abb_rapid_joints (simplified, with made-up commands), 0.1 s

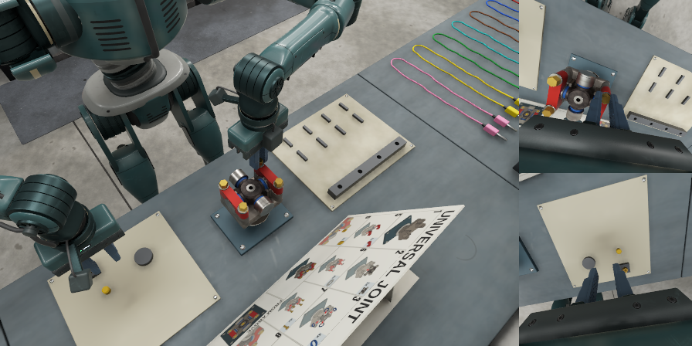R joints 105 62 -111 110 93 -80 47, 428 -291 117, 1 0 -100, 0 -100 0, 27. L joints 89 22 -86 97 -91 94 -97, 444 46 152, 0 1 -100, -14 99 0, 14. Torso joints 432. Base. Camera 761 -211 716, -43 35 -83, 62 78 1
T_ROB_R: MoveAbsJ [104.8,61.6,-111.3,110.0,93.5,-79.8,46.6], v10, fine, tool0;
T_ROB_R: g_MoveTo 27.4;
T_ROB_L: MoveAbsJ [89.1,22.2,-85.6,96.7,-90.6,94.4,-97.4], v10, fine, tool0;
T_ROB_L: g_MoveTo 14.2;
Set_torso [431.7];
Set_base [0.0,0.0,0.0];

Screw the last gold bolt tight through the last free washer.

T_ROB_R: MoveAbsJ [104.7,61.5,-111.3,109.8,93.5,-79.8,46.5], v10, fine, tool0;
T_ROB_L: MoveAbsJ [89.2,21.9,-85.7,96.4,-91.0,94.4,-122.4], v20, fine, tool0;
T_ROB_L: g_MoveTo 11.3;
Set_base [0.1,0.0,0.0];
